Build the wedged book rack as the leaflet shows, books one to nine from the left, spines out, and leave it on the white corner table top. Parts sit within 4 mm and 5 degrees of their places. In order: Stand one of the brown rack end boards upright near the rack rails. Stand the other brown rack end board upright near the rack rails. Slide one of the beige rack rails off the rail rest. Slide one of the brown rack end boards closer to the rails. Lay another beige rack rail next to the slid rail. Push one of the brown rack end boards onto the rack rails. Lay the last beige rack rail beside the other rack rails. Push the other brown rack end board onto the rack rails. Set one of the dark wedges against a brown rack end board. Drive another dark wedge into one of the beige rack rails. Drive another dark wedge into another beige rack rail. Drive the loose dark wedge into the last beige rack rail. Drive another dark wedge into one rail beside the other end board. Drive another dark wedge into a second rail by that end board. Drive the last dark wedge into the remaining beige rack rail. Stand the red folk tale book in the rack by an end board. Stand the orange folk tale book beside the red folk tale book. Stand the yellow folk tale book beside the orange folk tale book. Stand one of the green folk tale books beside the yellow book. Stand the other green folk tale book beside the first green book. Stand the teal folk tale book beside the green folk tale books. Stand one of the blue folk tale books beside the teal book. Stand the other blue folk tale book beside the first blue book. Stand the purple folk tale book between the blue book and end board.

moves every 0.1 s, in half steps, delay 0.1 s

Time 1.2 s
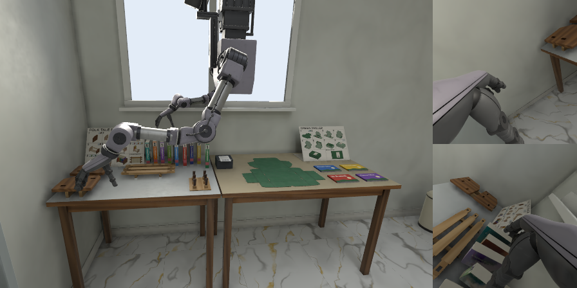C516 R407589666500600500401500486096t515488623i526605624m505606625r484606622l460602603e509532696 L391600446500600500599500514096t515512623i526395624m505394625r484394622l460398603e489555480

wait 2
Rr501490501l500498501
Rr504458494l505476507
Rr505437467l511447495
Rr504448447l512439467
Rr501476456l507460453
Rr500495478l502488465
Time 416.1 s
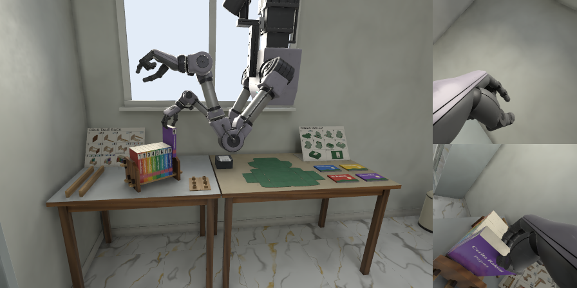C516 R428576602480597513425493435021t514530624i522566625m505566625r488543555l472540551e522572606 L434498463423562483564577494012t515473624i522435626m505457574r489460566l473462559e518561474

R498496501
hold
R500500500
R497512499502502499500
R495528496502502496500
R495540496504500495500
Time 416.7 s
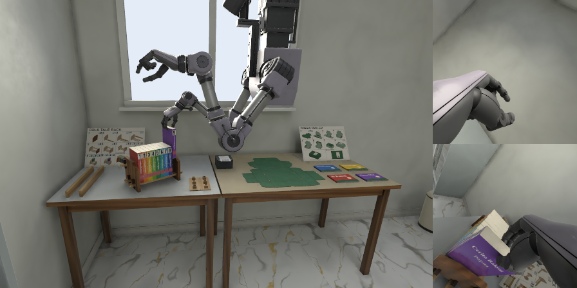C516 R428579602482597514424495435021t514530624i522566625m505566625r488543555l472540551e522572605 L434498463423562483563577494012t515473624i522435626m505457574r489460566l473462559e518561474

R496550498
R497556499502500499500
R497558502
R497552502
R499544503
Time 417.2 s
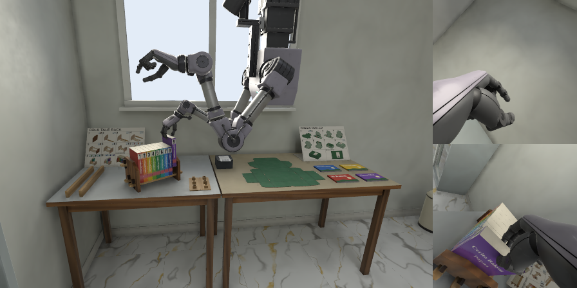C516 R427595602483597516424497435021t514530624i522566625m505566625r488543555l472540551e527574605 L434498463423562483564577494012t515473624i522435625m505457574r489460566l473462559e517561474

R501534502
R498520501
R497508499
hold
hold
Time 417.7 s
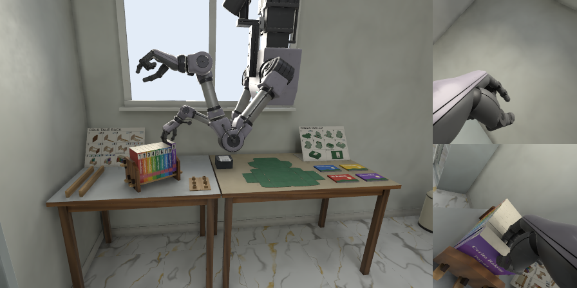C516 R427600602483597515424497435021t514530624i522566625m505566625r488543555l472540551e528574605 L434498463423562483563577494012t515473624i522435625m505457574r489460566l473462559e518561474

R500502500t503525491i499487496m500487495
Rt501510498i500495499m500495499
Rt500499500i500501500m500501500
hold
Ri500502500
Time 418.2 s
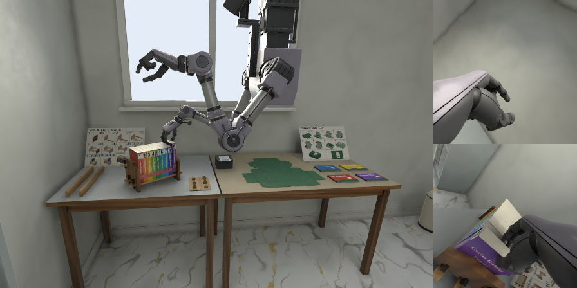C516 R427600602483597515424497435024t514528624i522566625m505566625r488543555l472540551e528574605 L434498463423562483563577494012t515473624i522435626m505457574r489460566l473462559e518561474

Rt500500499m500502500
Rt500497500i500504500m500503500
Rt500492500i501509501m500506500r500499503l500499502
Rt500493500i501511501r500498506l501498505
Ri501511501m500503500r500498508l501497506
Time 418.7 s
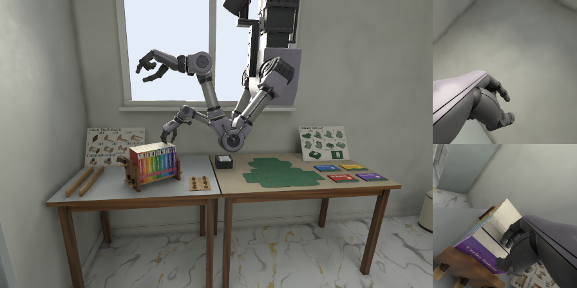C516 R427600602483597515424497435034t514522624i523572625m505572625r488541558l472539553e528574605 L434498463423562483563577494012t515473624i522435625m505457574r489460566l473462559e518561474

Rt500499500l500498505
R500496500i501506500r500499504l500499504
R500490500r500500503
R500484500i500499500r500500502
R500482500i499494500
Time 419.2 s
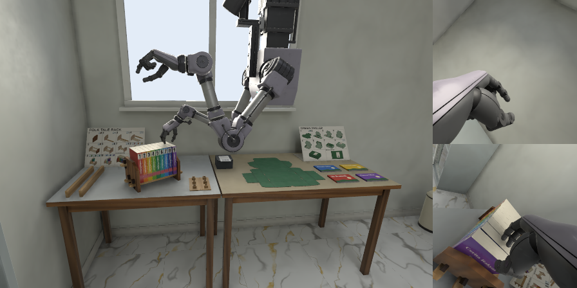C516 R427598602483597516424497435040t514521624i523580625m505572625r489540566l473537559e528574605 L434498463423562483563577494012t515473624i522435625m505457574r489460566l473462559e518561474

R500478500i499493500
R502472499
R519462501i500497500
R539456500
R572456500
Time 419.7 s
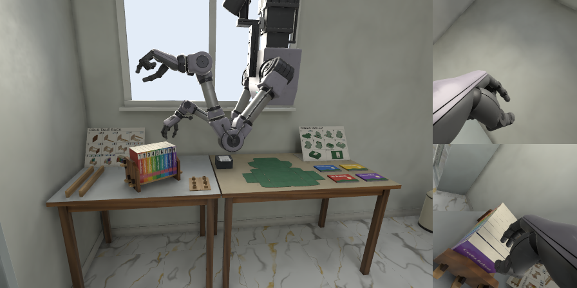C516 R431589602483597516424497435036t514521624i523572625m505572625r489540566l473537559e529575605 L434498463423562483563577494012t515473624i522435626m505457574r489460566l473462559e518561474

R595458500
R600462502
R595464500
R574472501
R551482500
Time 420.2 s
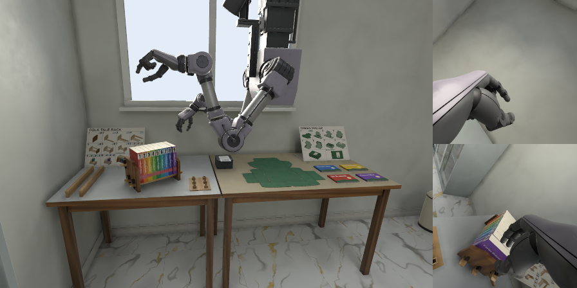C516 R455579602482597516424496435036t514521624i523572625m505572625r489540566l473537559e545578601 L434498463423562483564577494012t515473624i522435625m505457574r489460566l473462559e518561474

R526490501
hold
hold
hold
hold
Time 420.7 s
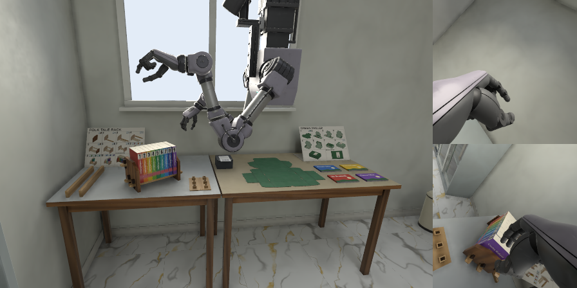C516 R459578602483597516424497435036t514521624i523572625m505572625r489540566l473537559e546579601 L434498463423562483563577494012t515473624i522435626m505457574r489460566l473462559e518561474

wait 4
Rt504501501i500503500
Rt526513499i502519500m500511502r500499505l500500501
R502502499t547534488i504542494m500535503r500506530l500499512
Rt549553470i506559478m500565489r497544553l496521539
R500500500t525563457i505547477m500565478r493589537l487564539
Rt494554461i503529478m500544475r492595504l483581514
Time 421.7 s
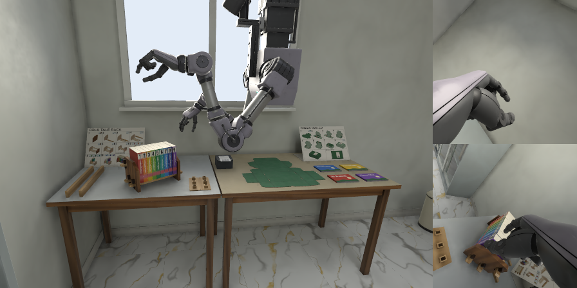C516 R459578602483597515424497435047t568560607i528623614m505622625r488559611l472543587e546579601 L434498463423562483563577494012t515473624i522435626m505457574r489460566l473462559e518561474

Rt484532477r494561482l487562491
Rt492509494i500501500m500502498
Rt497495505i497478519m500480515r500502498l498507493
Rt495480512i494446530m500433520r504461517l503486509
Rt483467511i492425524m500402489r508415503l512445511
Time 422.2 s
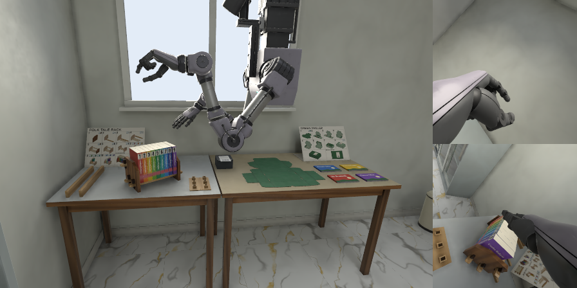C516 R459578602483597516424497435022t559598580i529630611m505639615r481638604l457618589e546579601 L434498463423562483563577494012t515473624i522435626m505457574r489460566l473462559e518561474

Rt471457503i493429507m500419459r508409468l516422484
Rt469460495i496456497m500459451r504442449l512438461
Rt480475494m500490472r501481461l505473460
Rt489487496i500496499
Rt493496495i501507502m500499497r500499495l500500494
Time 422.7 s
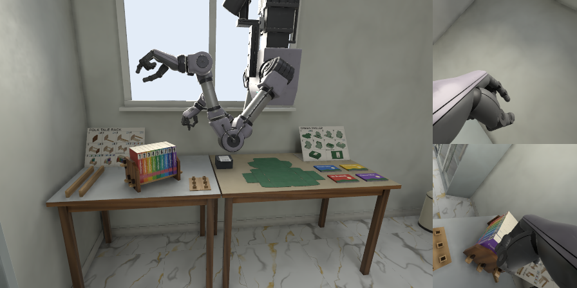C516 R459578602483597516424497435000t530548587i520539621m505544576r489540570l473537563e546579601 L434498463423562483563577494012t515473624i522435626m505457574r489460566l473462559e518561474

R494504506502502503500t494496496
R483510519504506511500t494496495i501511504
R471518530510510522500t494496496i501512505
R460526539515514533500t497498497i500504502
R457528537520518542500t497499498i500502501
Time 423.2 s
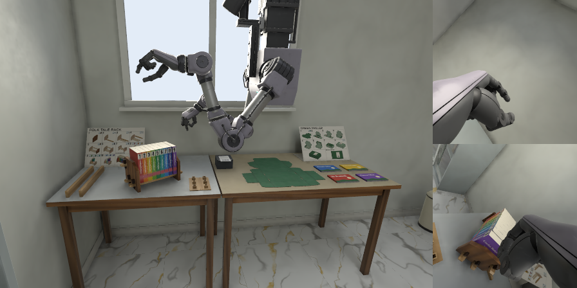C516 R454581607473594522421491439000t525544582i520547624m505543574r489540567l473538560e552579603 L434498463423562483563577494012t515473624i522435625m505457574r489460566l473462559e518561474

R462530534523520547500
R467530524524522549500t498500499i500499500
R474528515523522547500
R480522502521518544500t499501500i500498500
R490514494515510530500
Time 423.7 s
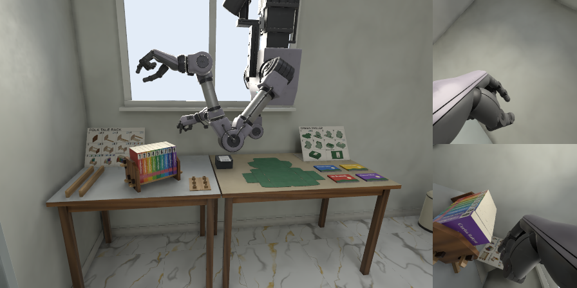C516 R443587615445570546419468451000t521543581i520548625m505543574r489540567l473538560e566578593 L434498463423562483563577494012t515473624i522435626m505457574r489460566l473462559e517561474

R499506494
hold
hold
hold
B500503500
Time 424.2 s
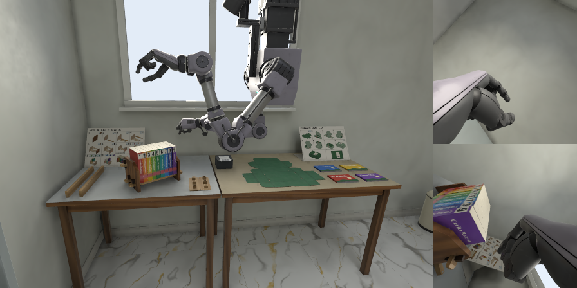C516 R442588615440562551421463452000t521544581i520546624m505543574r489540567l473538560e568577591 L434498463423562483563577494012t515473624i522435626m505457574r489460566l473462559e518561474

B502511500
B504524500
B507538500
B508549500
B509555500
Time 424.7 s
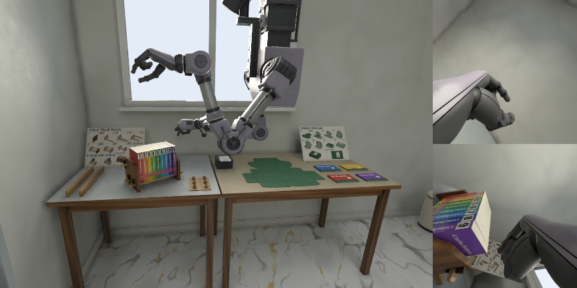C516 R441588599440562550421463451000t521544581i520546624m505543574r489540567l473537560e567578576 L433498448423562483563577494012t515473624i522435626m505457574r489460566l473462559e516561459

B510560500
B510560500
B509556500
B508550500
B507541500
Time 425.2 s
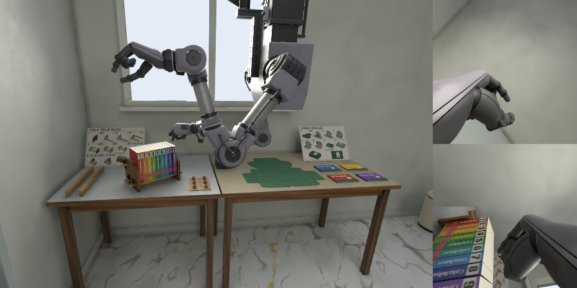C516 R438588567440562550421463452000t521544581i520546624m505543574r489540567l473537560e564577544 L430498416423562483563577494012t515473624i522435626m505457574r489460566l473462559e514561427

B505530500
B503517500
hold
hold
hold
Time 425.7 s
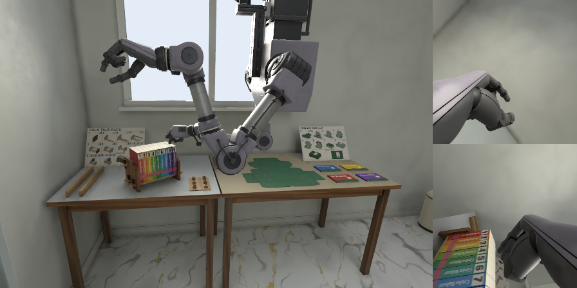C516 R437588559440562551421463452000t521544581i520546624m505543574r489540567l473538560e563577536 L429498407423562483563577494012t515473624i522435626m505457574r489460566l473462559e513561418

hold
hold
hold
R502518511504504500500
R502540524511508498500
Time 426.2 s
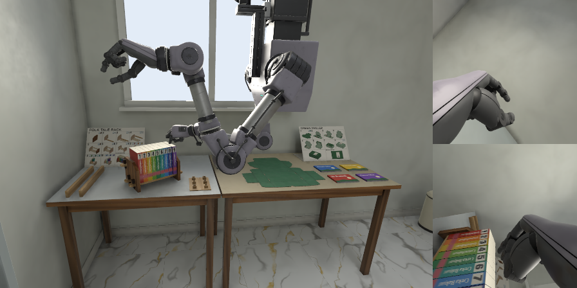C516 R437589560441562552420464452000t521544581i520546624m505543574r489540567l473538560e563578537 L429498407423562483563577494012t515473624i522435626m505457574r489460566l473462559e513561418

R506566538516512495500
R507584549522514494500
R507594552525516495500
R507594552525516495500
R507592552528518496500
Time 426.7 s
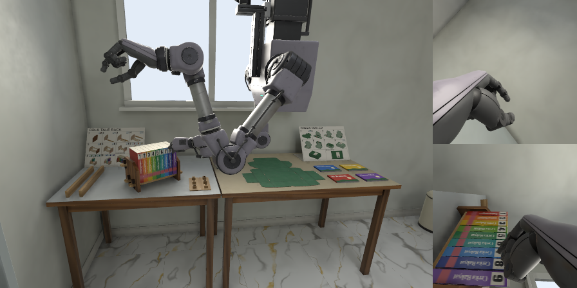C516 R440612573453552571412478458000t521544581i520546624m505543574r489540567l473537560e562579555 L429498407423562483564577494012t515473624i522435625m505457574r489460566l473462559e513561418

R506586550528518496500
R504572539523516496500
R501548525517512497500
R500526512510506497500
hold
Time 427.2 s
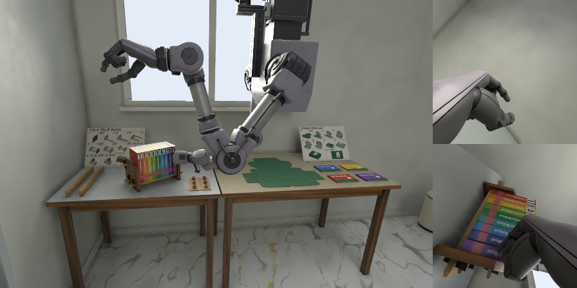C516 R441628583464538585407488466000t521544581i520546624m505543574r489540567l473538560e554579560 L429498407423562483563577494012t515473624i522435626m505457574r489460566l473462559e513561418

hold
hold
R495502507
R489504518
R489502518
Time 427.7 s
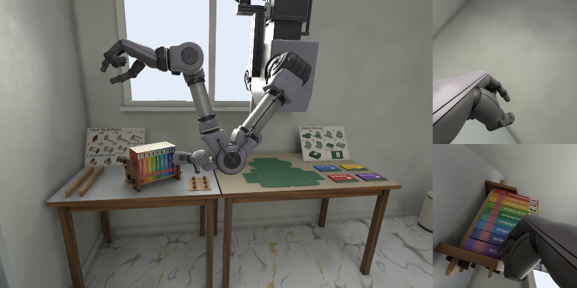C516 R440628585464538585407488466000t521544581i520546624m505543574r489540567l473537560e553579561 L429498407423562483563577494012t515473624i522435626m505457574r489460566l473462559e513561418

R493500511
R495502507
R494500506
Ri500502501
hold
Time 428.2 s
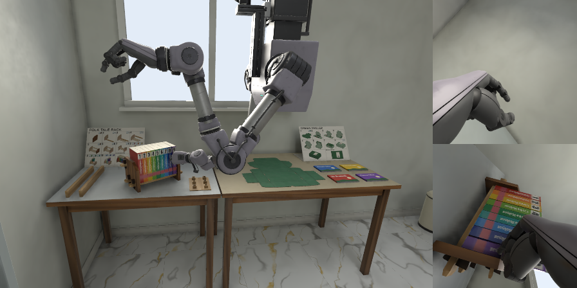C516 R438628587464538585407489466000t521544581i520545624m505543574r489540567l473538560e551579562 L429498407423562483563577494012t515473624i522435625m505457574r489460566l473462559e513561418

R507500492i500503501
R516496479i500503501
R528484468
R532470463i500499500
R531460461
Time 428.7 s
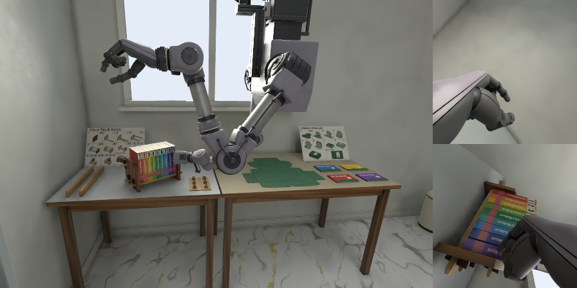C516 R443625581464538585407489466000t521544581i520548625m505543574r489540567l473538560e558579558 L429498407423562483563577494012t515473624i522435626m505457574r489460566l473462559e513561418

R531452461
R526460469
R517472478
R508484491
hold
